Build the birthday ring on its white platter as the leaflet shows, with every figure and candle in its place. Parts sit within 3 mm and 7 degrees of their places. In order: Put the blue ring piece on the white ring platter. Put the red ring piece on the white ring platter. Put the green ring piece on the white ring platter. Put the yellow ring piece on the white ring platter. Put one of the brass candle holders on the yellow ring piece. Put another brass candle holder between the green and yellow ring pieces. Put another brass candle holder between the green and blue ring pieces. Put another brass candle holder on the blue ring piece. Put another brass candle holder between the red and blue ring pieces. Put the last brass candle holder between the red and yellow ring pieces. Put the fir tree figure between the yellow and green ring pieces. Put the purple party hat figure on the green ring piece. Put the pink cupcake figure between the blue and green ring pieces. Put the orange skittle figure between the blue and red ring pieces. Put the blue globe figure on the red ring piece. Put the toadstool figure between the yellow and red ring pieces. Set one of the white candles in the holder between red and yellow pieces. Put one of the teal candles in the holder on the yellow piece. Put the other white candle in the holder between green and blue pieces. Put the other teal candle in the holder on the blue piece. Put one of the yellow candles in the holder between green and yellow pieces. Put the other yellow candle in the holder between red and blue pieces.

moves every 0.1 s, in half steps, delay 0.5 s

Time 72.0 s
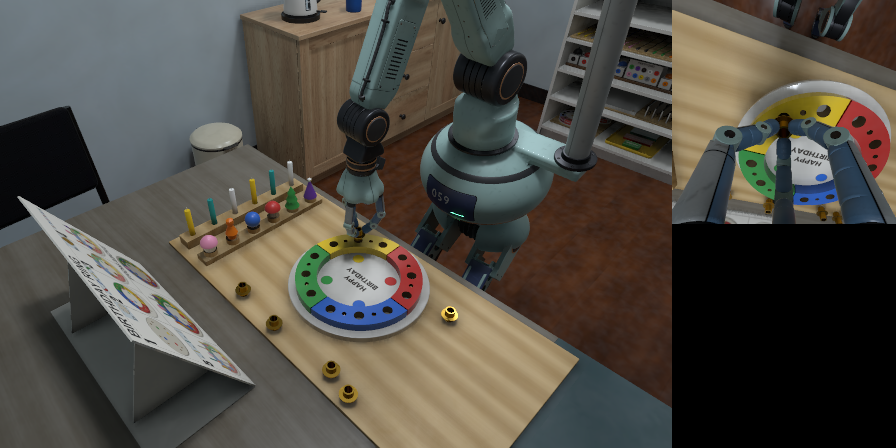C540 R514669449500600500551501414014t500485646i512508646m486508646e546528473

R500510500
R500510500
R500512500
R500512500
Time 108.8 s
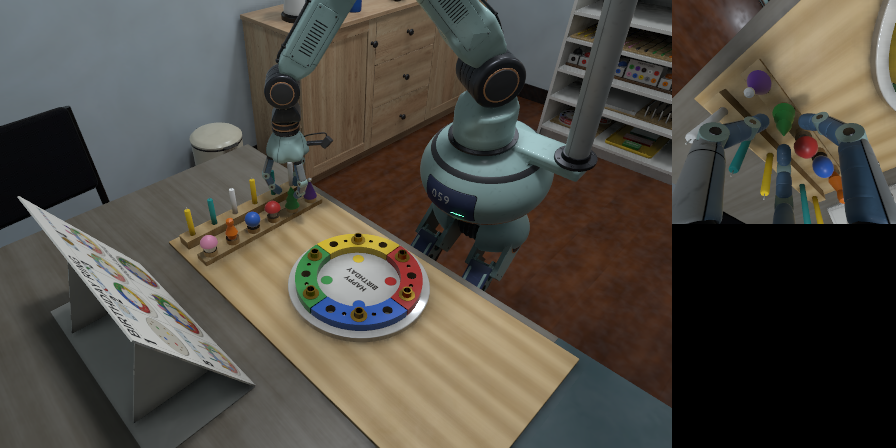C540 R475670484501600500461500408040t500472647i524514647m476514647e525538488

hold
Rt500503501i498499501m502499501
Ri497498500m499501500
Rt500502499i497498499m503498499
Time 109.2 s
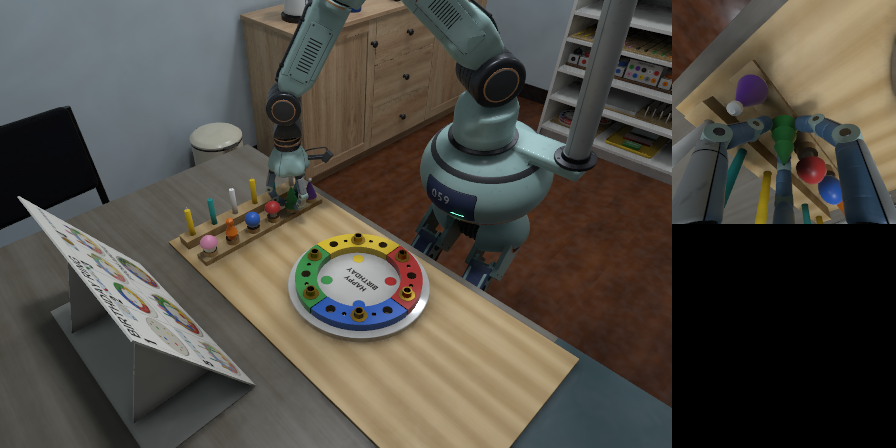C540 R475676484500600500461500408030t500477646i520511646m480511646e522540488

R500498500t500504498i494497497m507496497
R500486500
R502470494t500505498i493496497m507496497
R516456476t500506498
R533450452m507496497
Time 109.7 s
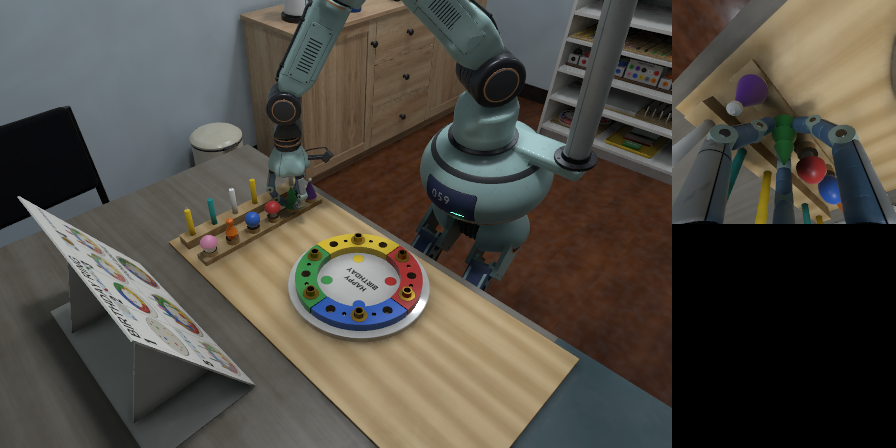C540 R475676484500600500461500408024t500481647i517510647m482510646e522540488

R551456424
R564470403
R569482392i493496497m507495497
R569490394t500507497i491495496m508495496
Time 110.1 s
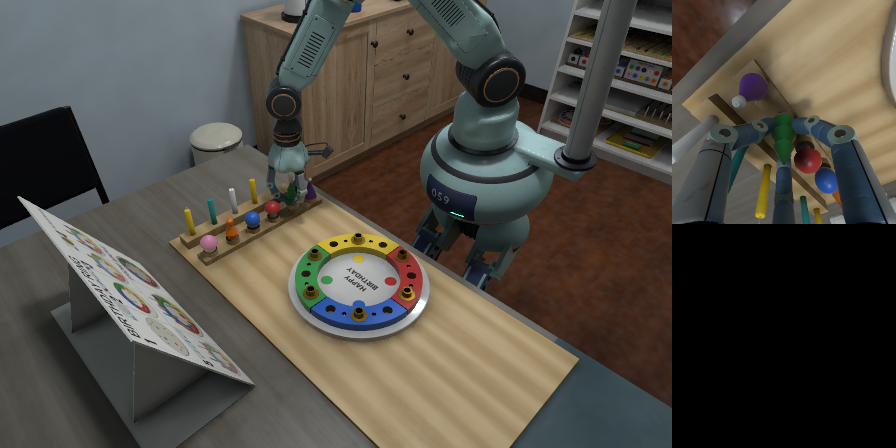C540 R476670482500600500461500408021t500482646i516509646m484509646e527536488

R561500411t500508496i490494495m510494495
R549508430
R530516455
R514520477
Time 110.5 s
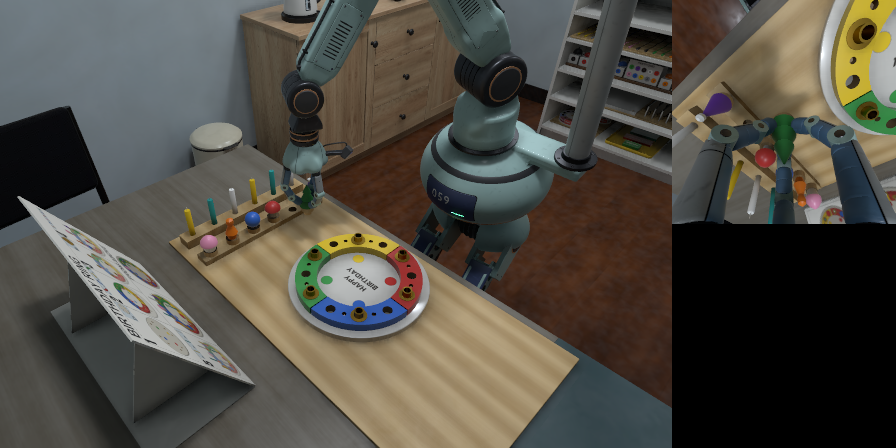C540 R487663466500600500461500408020t500482646i516509646m484509646e536531483

R504514493
R501504498
hold
hold
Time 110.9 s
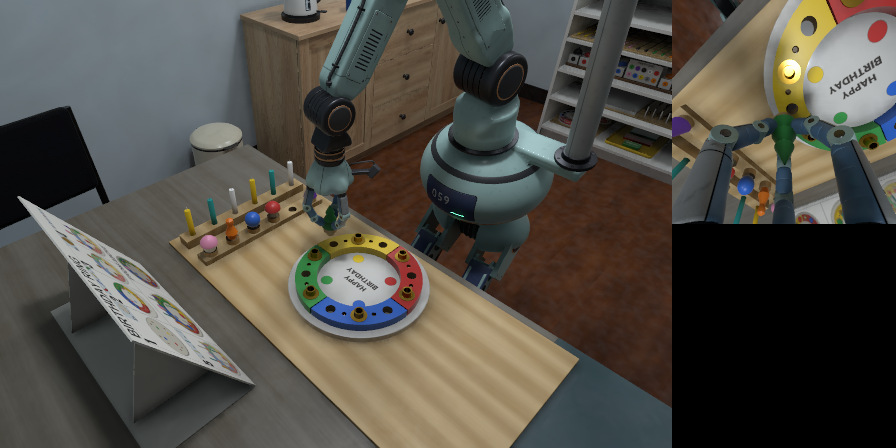C540 R500664447500600501461501408020t500482646i515509646m485509646e542530474

R500502500
R500504500
R498508499
R498510499
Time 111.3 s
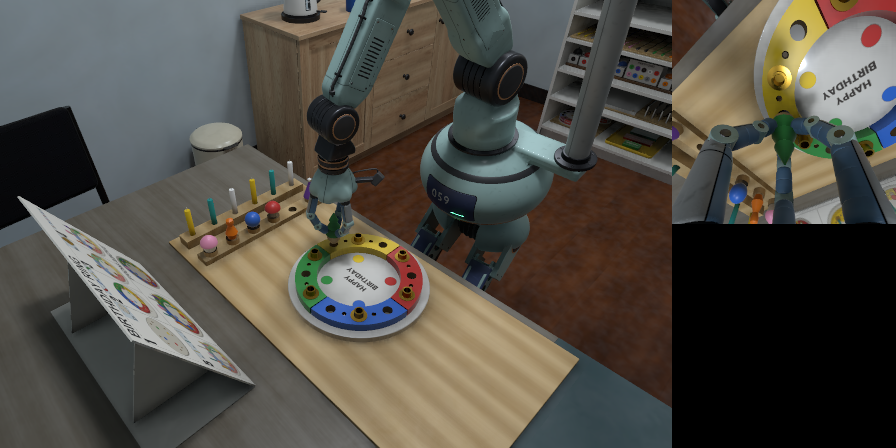C540 R500666446500600500461500408020t500482646i515509646m485509646e541531473

R500510500
R500508500
R500508500
R500508500
R500508500
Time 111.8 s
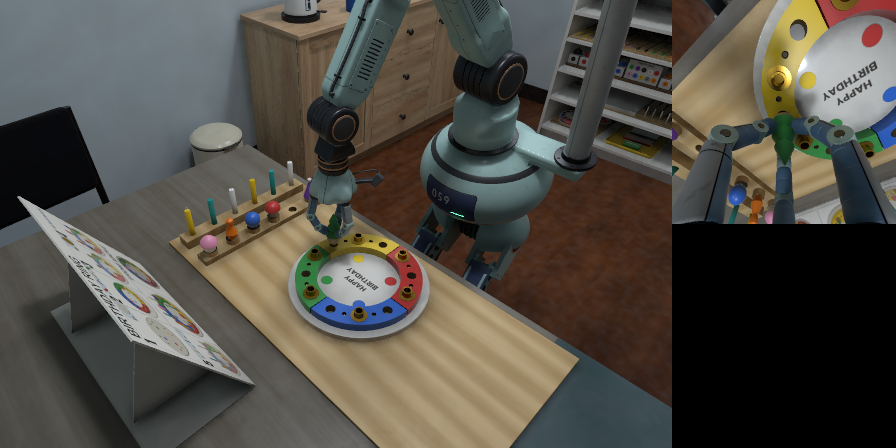C540 R500667446500600500461500408020t500482646i515509646m485509646e540532473

R500510500
R500508500
R500504500
R500502500
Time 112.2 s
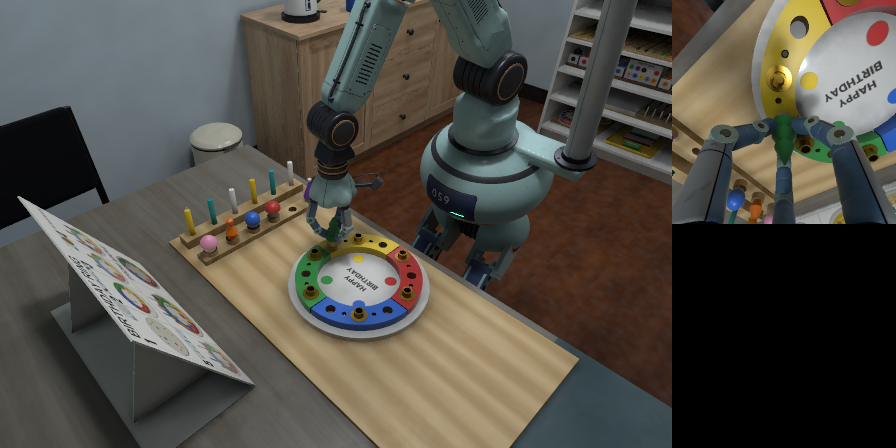C540 R500669446500600500461500408020t500482646i515509646m485509646e539533472

hold
hold
Rt500504499i495497498m505497498
Rt500501500i499500500m501500500
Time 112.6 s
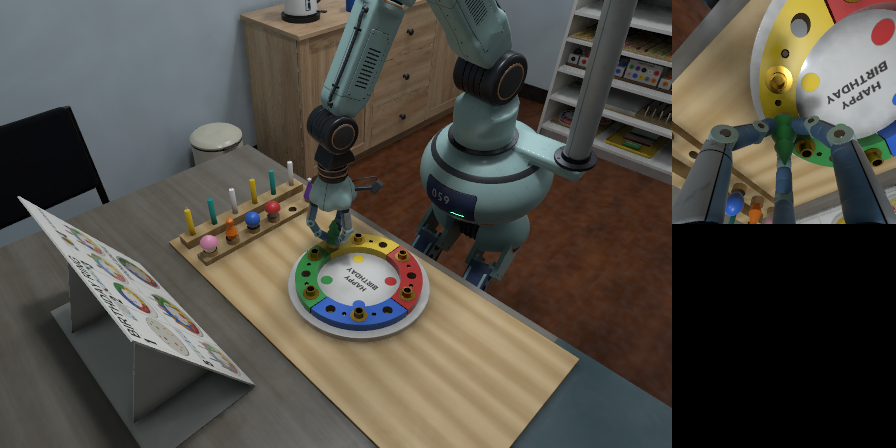C540 R500671446500600500461500408020t500482646i515509646m485509646e538534471

Rt500498500i502501500m498501500
Rt500496500i504502500m496502500
Rt500492500i508504500m493504500
Rt500492500i508505500m492504500
Ri505503500m495503500
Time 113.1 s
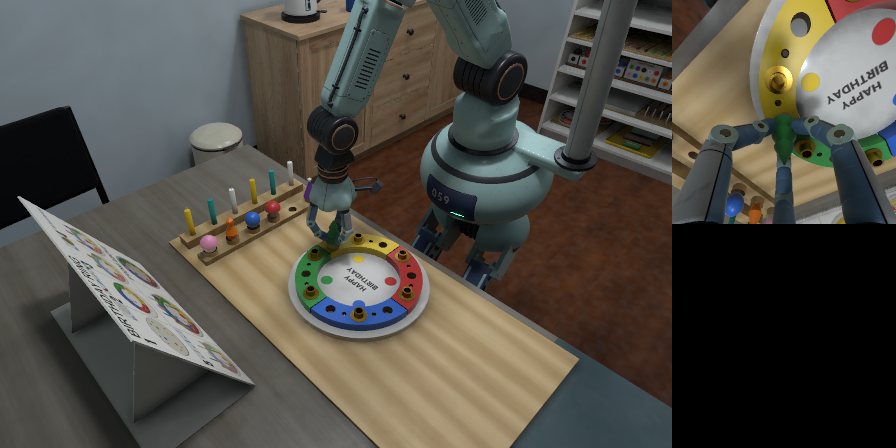C540 R500671446500600500461500408020t500482646i515509646m484509646e538534471

Rt500498500
R500492500
R500478500
R499456504
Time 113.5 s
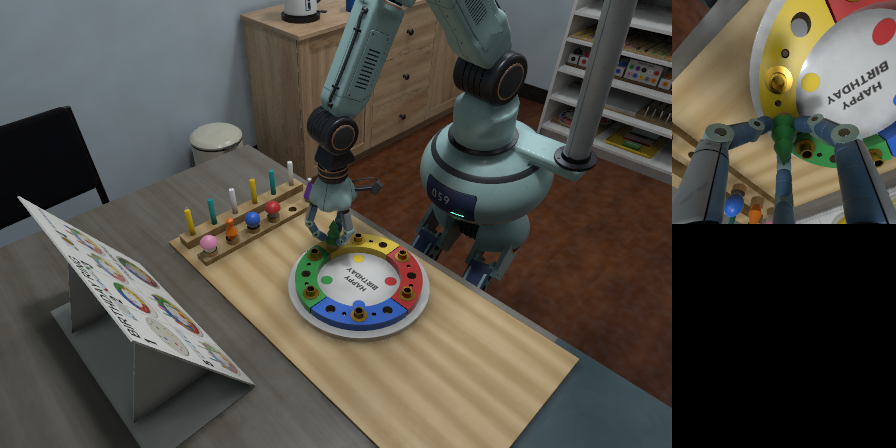C540 R500671446500600500461500408032t500476646i521512646m480512646e538534471

R498434512500496500500
R490432537500486500500t500498500i502501500m498501500
R477448575500472500500
R467470605501462498500
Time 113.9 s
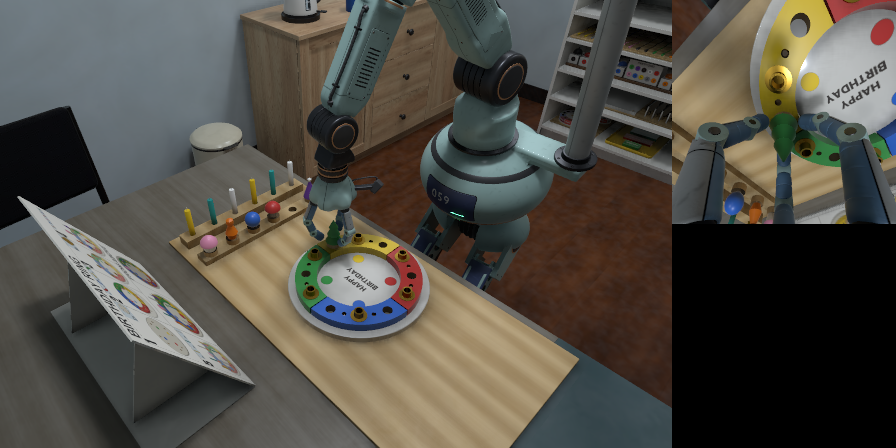C540 R500669446500600500461500408040t500472646i524514646m476514646e540533472

R464490615503458499500
R463506616502456501500
R465516617502456501500
R469520606502460501500
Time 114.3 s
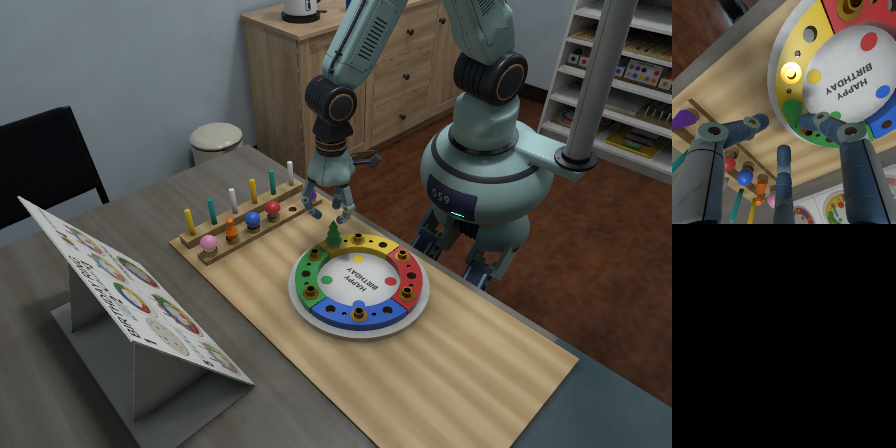C540 R498657452500600500468500405041t500471646i525514646m475514646e545527478

R474524586502468501500
R480526561502478501500
R489526534502488501500
R496520513502494501500
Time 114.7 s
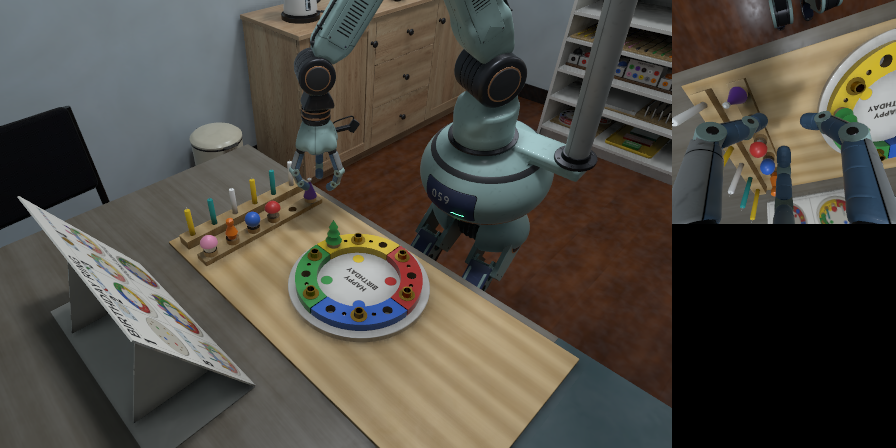C540 R490656480501600499504499400044t500470646i526515646m474515646e543525489

hold
hold
hold
R500520500
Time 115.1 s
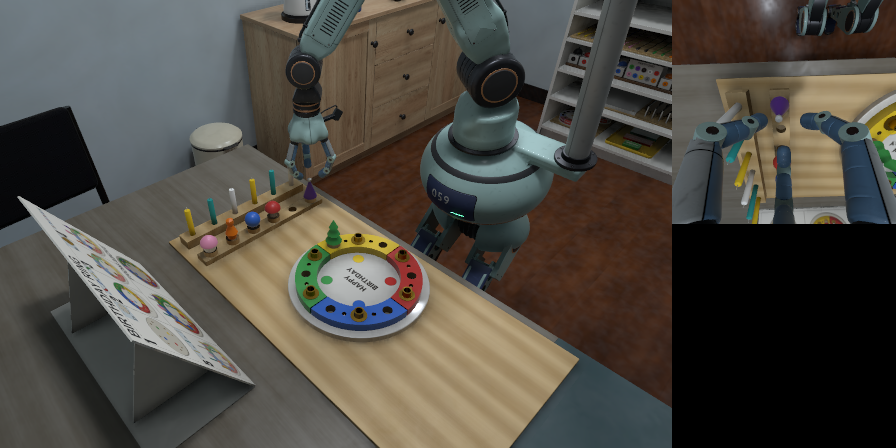C540 R485661494501600499521499402044t500470646i526515646m474515646e537528493

R499542502
R499562502
R500570500
R500558500t500503499i496498499m504498499
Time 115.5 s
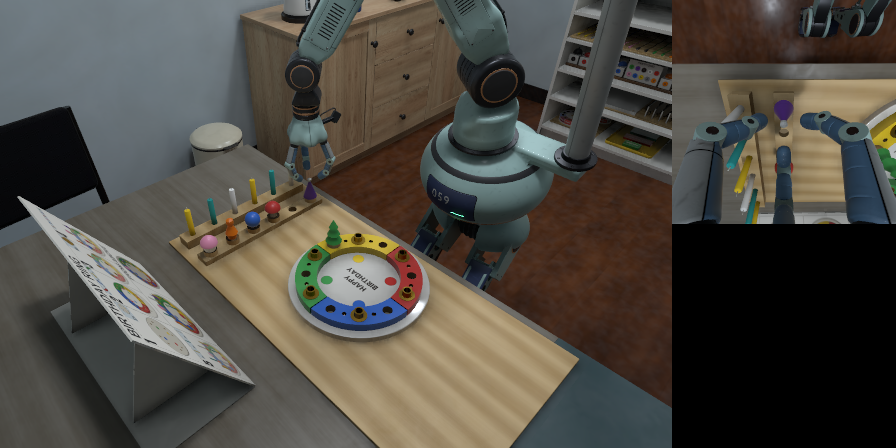C540 R485662494501600500523500403044t500470646i526515646m474515646e536528493

R500538500t500504500i497498500m503498500
R500518500t500501500i499500500m501500500
Rt500503499i496498499m504498499
Rt500504501i497498501m503498501
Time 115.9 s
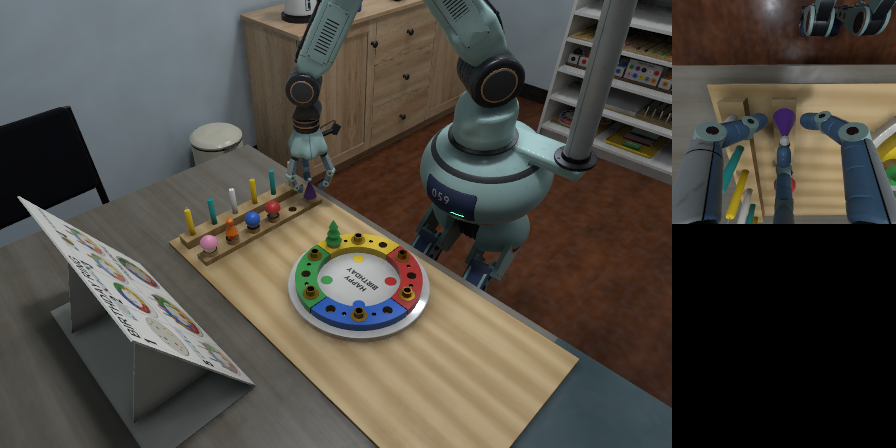C540 R485674494501600500523500403044t500470646i526515646m474515646e527535493

Rt500503501
Rt500503501i498499501m502499501
Rt500501500i499500500m501500500
Rt500504499i495497498m505497498
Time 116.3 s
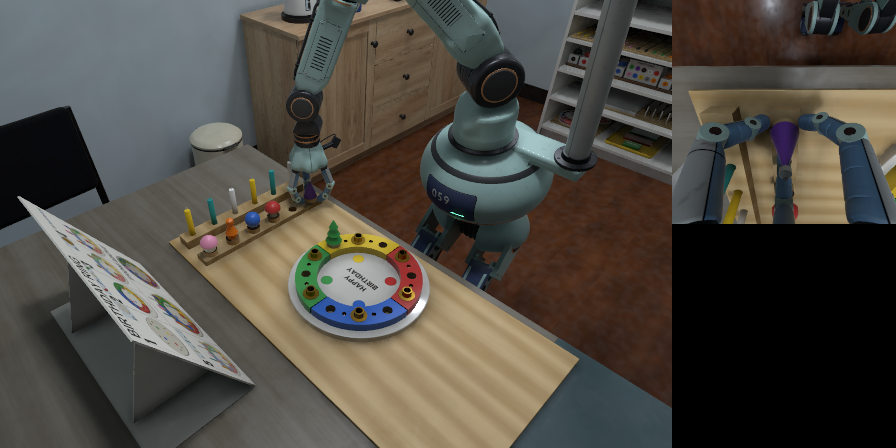C540 R485679494501600500523500403038t500473646i523513646m477514646e523538492

Rt500507497i491495496m509495496
Rt500509496i489494495m511494495
R500498500t500507497
R501486498
R500470494
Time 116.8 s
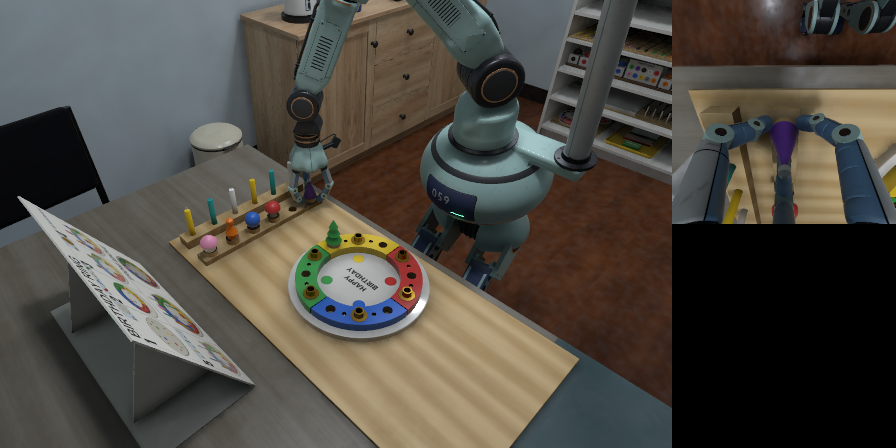C540 R485679494500600500523500403032t500477647i521512647m479512647e523538492

R501452473t500505498
R501442446
R501450414
R500462386500500500500
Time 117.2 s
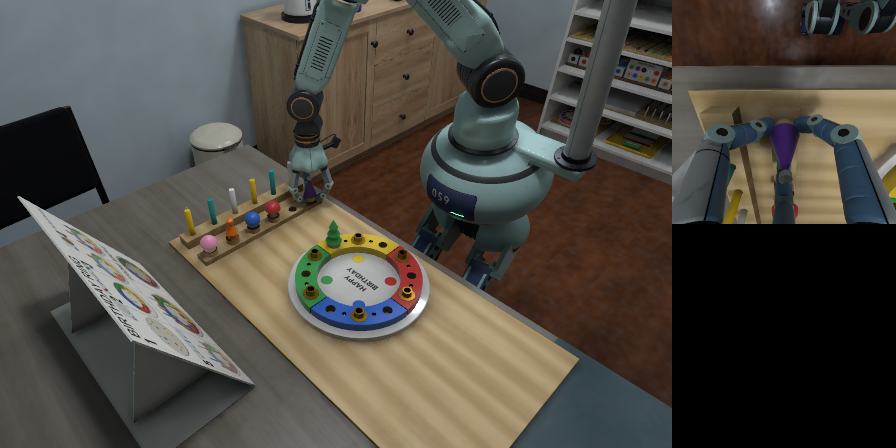C540 R485679494501600500523500403026t500480645i518511646m482510646e524537492

R500474374
R500484372
R500490372
R502494368
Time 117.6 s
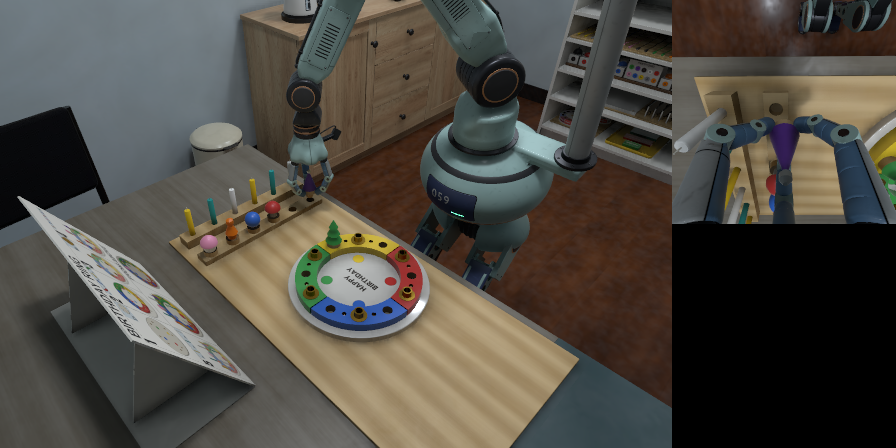C540 R485668486500600500522500403026t500480645i518511646m482510645e533531488

R502500368
R500508374
R500520399
R499532426
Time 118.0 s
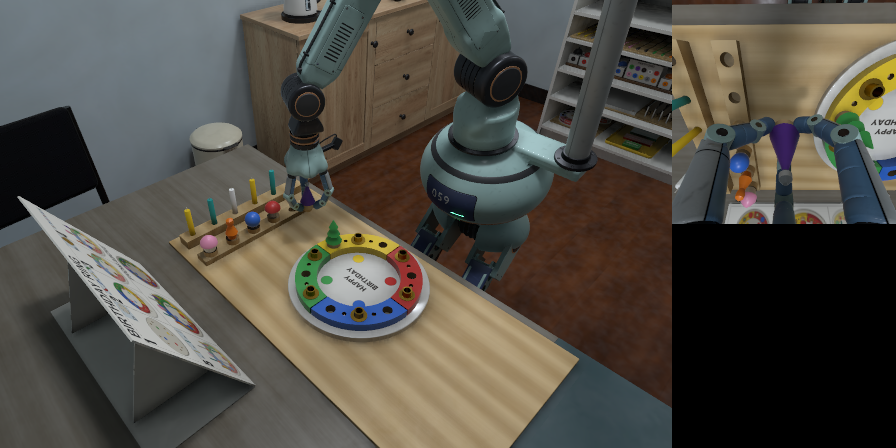C540 R486663462500600501523501403026t500480645i518511646m482510645e536532480

R499534460
R500530487
R501518498
hold
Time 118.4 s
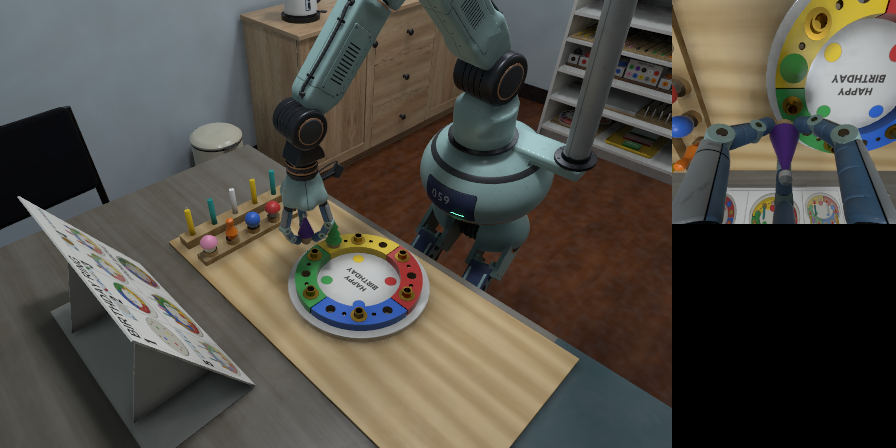C540 R486664431500600501522501403026t500480645i518511646m482510645e535540465

hold
hold
R499502502
R499506502
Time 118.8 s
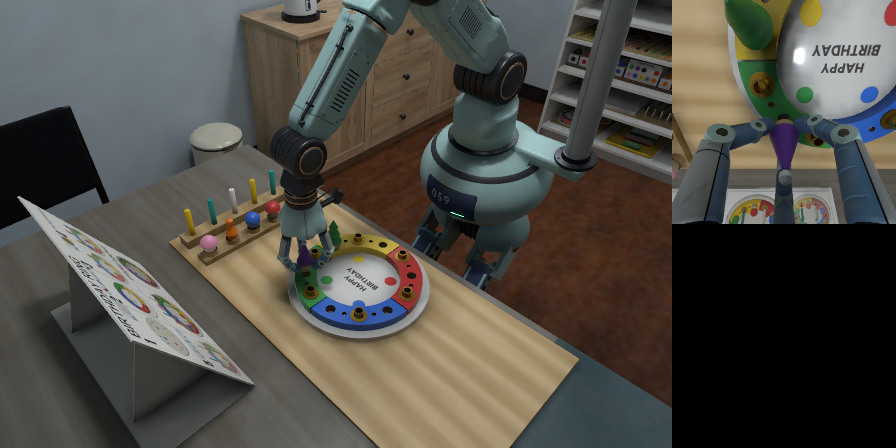C540 R486670423500600501522501403026t500480645i518510646m482510645e532545461

R500510500
R500510500
R500510500
R500510500
R500510500
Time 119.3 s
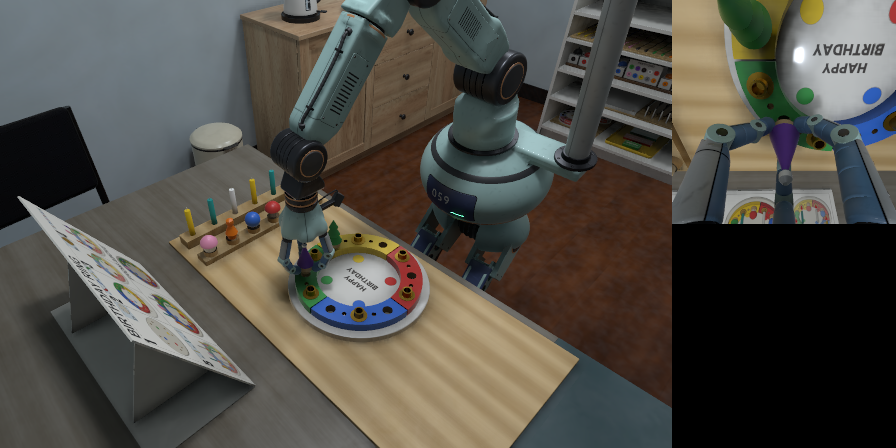C540 R486671423500600500523500403026t500480645i518510646m482510645e532545461

R500510500
R500508500
hold
R500500500
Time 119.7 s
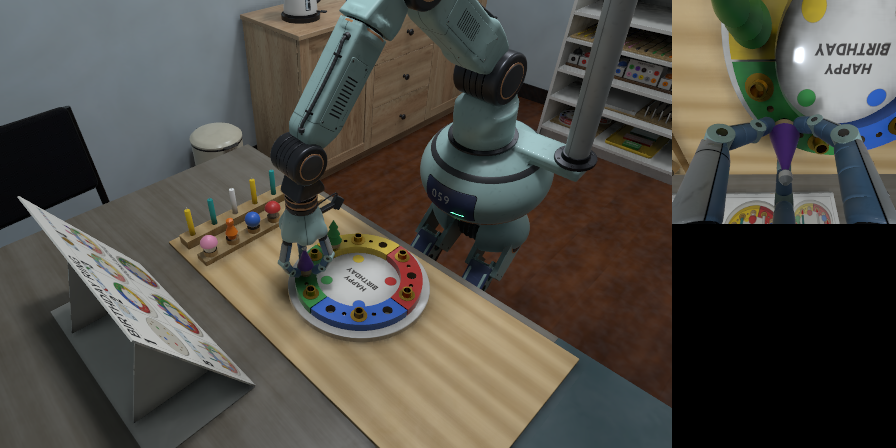C540 R486673423500600500523500403026t500480645i518510646m482510645e531546460

hold
hold
hold
hold
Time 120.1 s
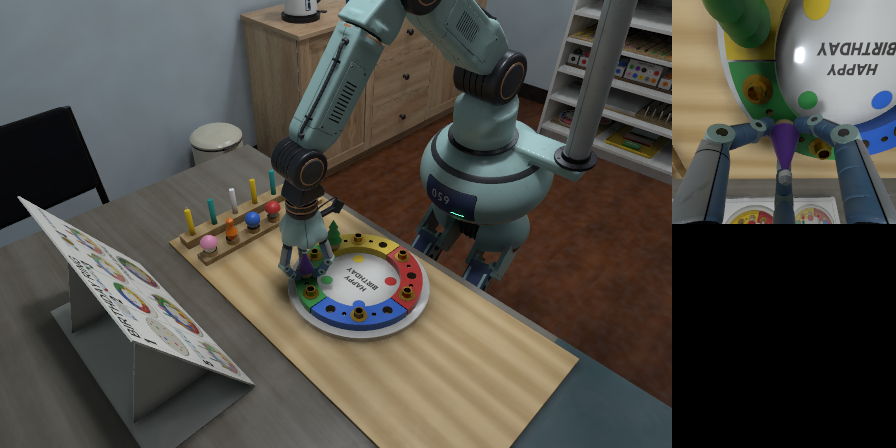C540 R486675423500600500523500403026t500480645i518510645m482510645e531547460

hold
Rt500504498i493496497m507497497
Rt500501499i498499499m502499499
Rt500499500i501501500m499501500
Rt500497500i503502500m497502500
Rt500495500i504503500m496503500
Rt500493501i506504501m494504501
Ri506503501m495503501
Rt500496501i505503501m495502501
R500498500m496502501
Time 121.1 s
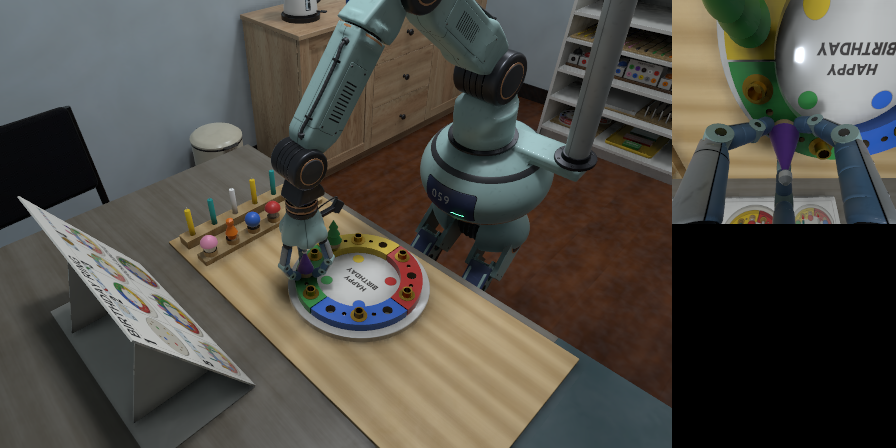C540 R486675423500600500523500403028t500478645i519511646m481511646e531547460

R500486500t500497501i501500501
R500470500t500499500m499501500
R500444500i499499500m501500500
R493424502500502500500t500498500i501501500m499500500
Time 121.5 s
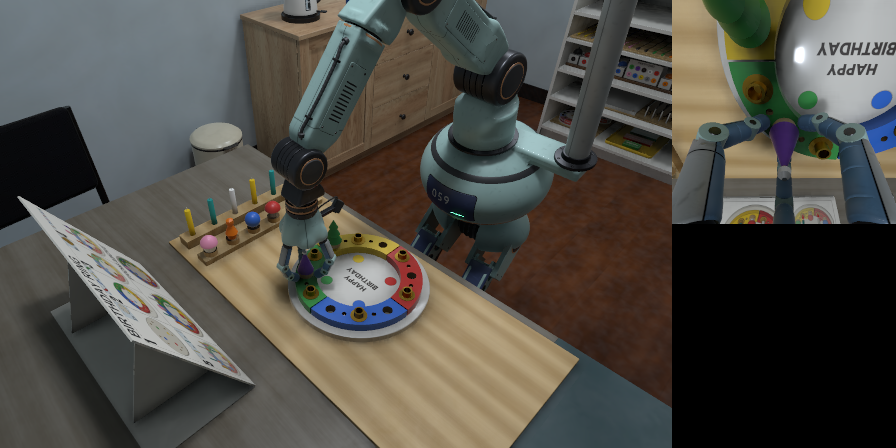C540 R486675423500600500523500403040t500472646i525514646m476514646e531547460

R466420514500508500500t500498500
R432430528501516498500
R403458537501522498500
R391490544500524500500
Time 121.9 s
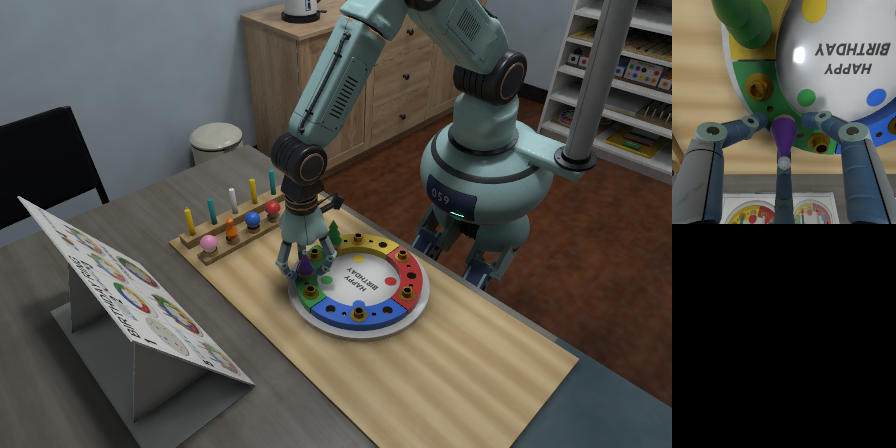C540 R486670423500600500523500403046t500470647i527515647m473516647e533543462

R386508546502526501500
R384516546502526501500
R386524544499524502500
R393530544499524502500
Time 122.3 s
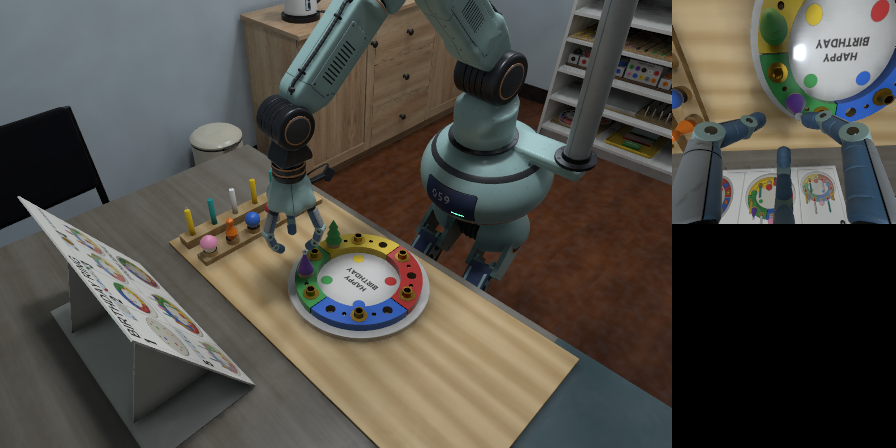C540 R476654427500600500514500401048t500468647i528516647m472515647e532540468

R410538537499520502500
R435540525499514502500
R464536513501510503500
R485528506
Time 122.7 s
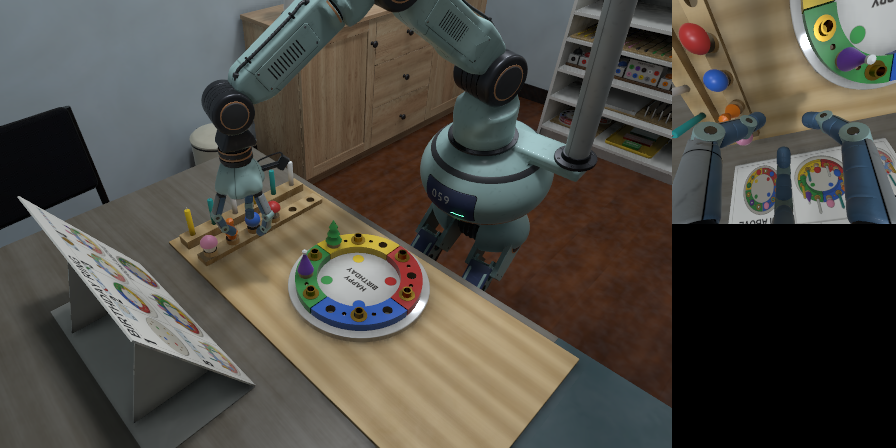C540 R451656437501600501495501400048t500468647i528516647m472515647e518554471

R497516501
hold
R501502498
hold
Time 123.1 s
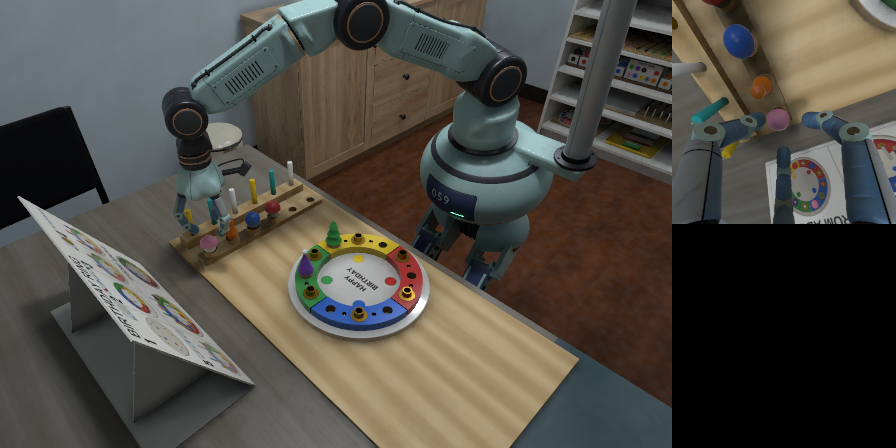C540 R433664444501600500482500402048t500468647i528516647m472515647e508568473

hold
hold
R500512500
R498528499
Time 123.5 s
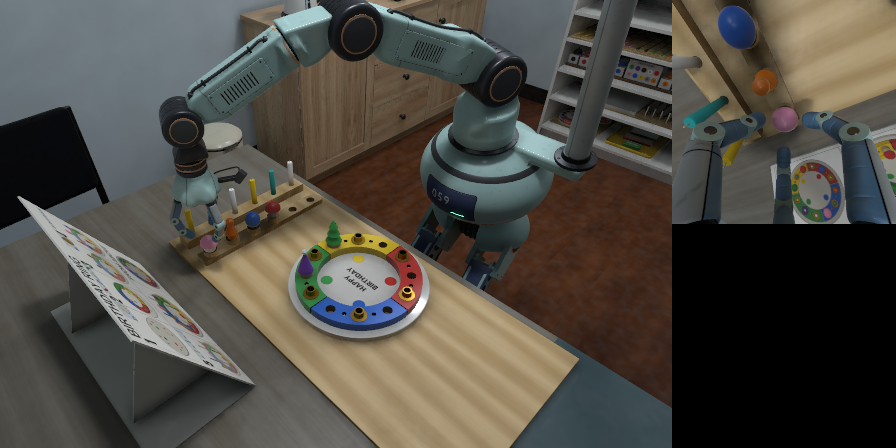C540 R432666445500600501481501402048t500468647i528516647m472516647e507570473

R499540497498500499500
R501546498t500501500i498499499m501500500
R500538500t500504499i494496498m506497498
R500524500t500505500i495497500m504498500
